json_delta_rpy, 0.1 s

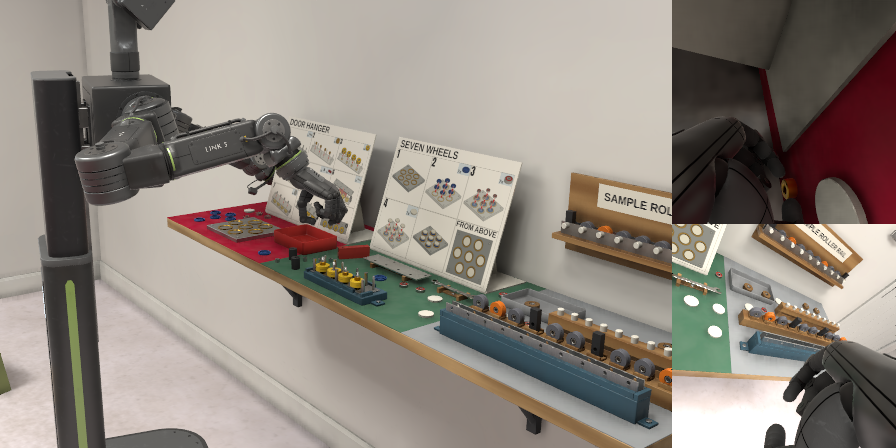R 330 -531 224, 0 0 -100, 91 -42 0, 12, tips 14 22 91, 14 57 92, 6 36 62, -8 34 55, -18 33 50. L 629 495 2, 47 44 -77, -68 73 0, 12, tips 14 -22 90, 15 -57 92, 6 -37 62, -9 -34 55, -18 -33 50. Base. Camera -188 -1932 640, 35 90 -27, 93 -36 1

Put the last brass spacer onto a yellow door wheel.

{}
